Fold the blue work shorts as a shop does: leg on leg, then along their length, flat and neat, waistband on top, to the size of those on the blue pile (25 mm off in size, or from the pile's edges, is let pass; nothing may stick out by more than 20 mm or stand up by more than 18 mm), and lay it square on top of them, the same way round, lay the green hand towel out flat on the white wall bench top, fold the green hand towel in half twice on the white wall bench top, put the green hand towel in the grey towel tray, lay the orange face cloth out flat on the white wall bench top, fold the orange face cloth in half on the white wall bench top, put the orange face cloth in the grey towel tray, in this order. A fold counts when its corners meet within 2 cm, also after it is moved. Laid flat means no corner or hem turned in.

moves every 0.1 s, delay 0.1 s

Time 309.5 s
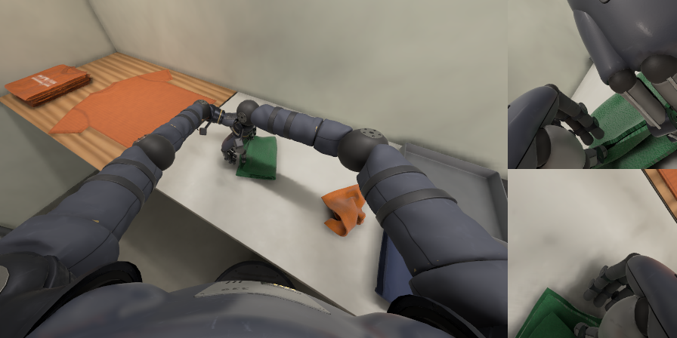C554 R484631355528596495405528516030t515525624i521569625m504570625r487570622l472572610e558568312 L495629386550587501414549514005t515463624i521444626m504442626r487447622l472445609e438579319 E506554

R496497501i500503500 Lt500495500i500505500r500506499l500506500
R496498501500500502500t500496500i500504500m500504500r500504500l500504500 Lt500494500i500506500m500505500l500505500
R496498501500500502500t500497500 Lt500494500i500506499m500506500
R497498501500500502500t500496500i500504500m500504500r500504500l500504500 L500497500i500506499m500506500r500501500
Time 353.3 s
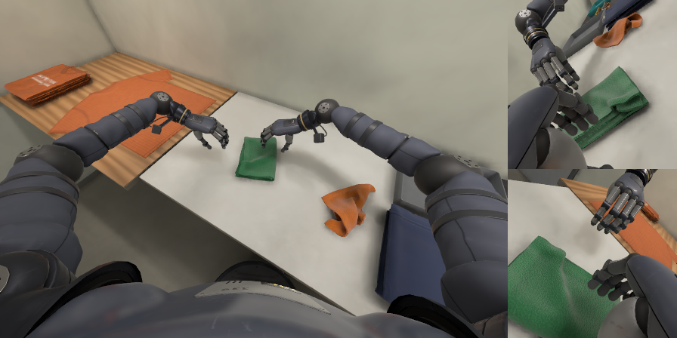C554 R519621363478597503404477514062t515509624i521585625m504585625r487586622l473587609e599573297 L463618363530595495406531517050t515486625i521421626m504420626r488420622l472418610e393572303 E506554

R500500500
hold
hold
hold
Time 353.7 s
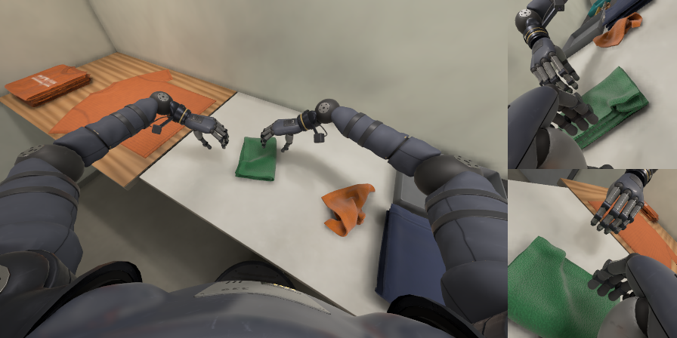C554 R519621363477597503404477514062t515509624i521585625m504585625r487586622l473587609e599573297 L463618363530595495406531517050t515486625i521421626m504420626r488420622l472418610e393572303 E506554

hold
hold
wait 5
R500509500500499499500
R500517499
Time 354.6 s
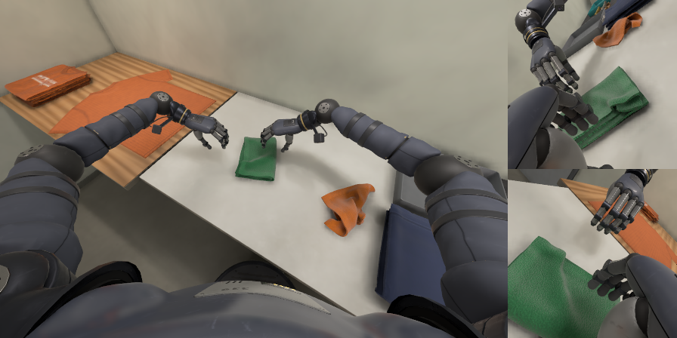C554 R519622363478597503403478514062t515509624i521585625m504585625r487586622l473587609e599574298 L463618363530595495406531517050t515486625i521421626m504420626r488420622l472418610e393572303 E506554

R500521499500498498500
R500519500500498498500
R500520500
R500519499
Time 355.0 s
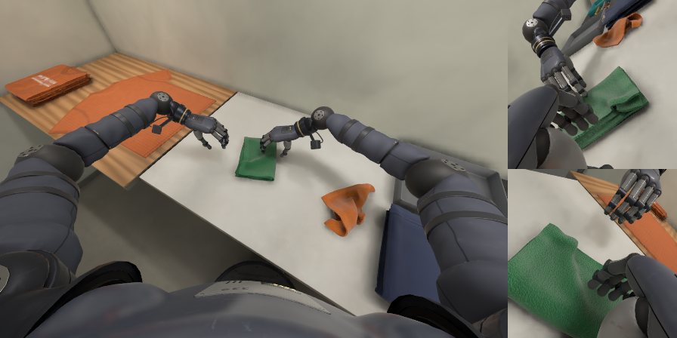C554 R519631363480598502403480512062t515509624i521585625m504585625r487586622l473587609e596578298 L463618363530595495406531517050t515486625i521421626m504420626r488420622l472418610e393572303 E506554

R500511499
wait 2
R500500500
hold
R499501500
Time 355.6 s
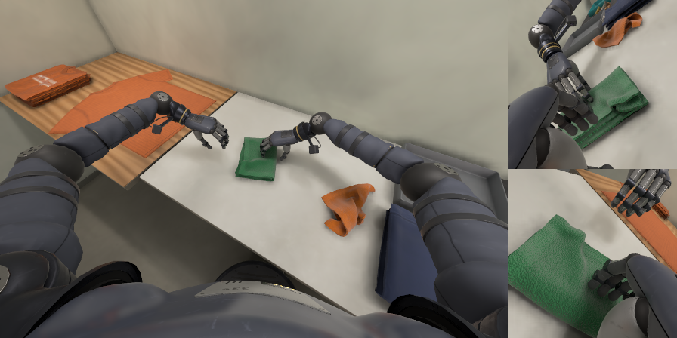C554 R519634363480598502403480512062t515509624i521585625m504585625r487586622l473587609e595580297 L463618363530595495406531517050t515486625i521421626m504420626r488420622l472418610e393572303 E506554

R499501500
R500501500
R500501500
R500502500
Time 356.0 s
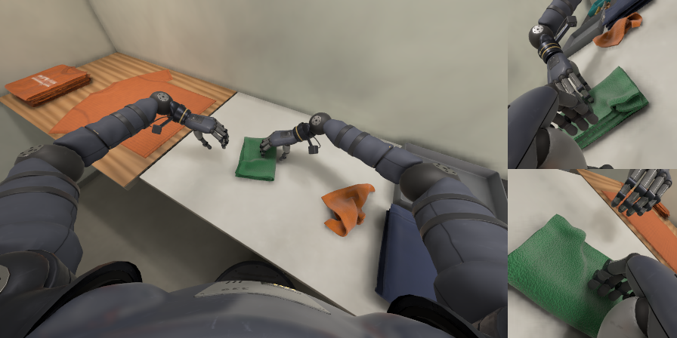C554 R519634363480598502403480512061t515509624i521585625m504585625r487586622l473587609e595580297 L463618363530595495406531517050t515486625i521421626m504420626r488420622l472418610e393572303 E506554

Rm500501500
hold
R500502500
Rt500499500
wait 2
R499502500t500503500i500498500m500499500r500493500l500494500
R499502500500499500500t500511500i500494500m500497500
R498502500t501521498i499489500m500494500
